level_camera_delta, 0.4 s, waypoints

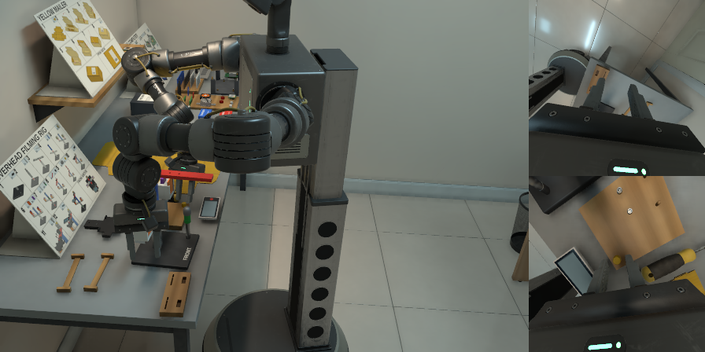R -231 951 1480, -10 97 -24, -93 0 37, 30. L -237 745 931, 0 100 0, -98 0 -20, 42. Base. Camera 1002, 2 50 86, 100 -4 0

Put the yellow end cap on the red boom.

R499517495500500500500 L500500500 B500500500
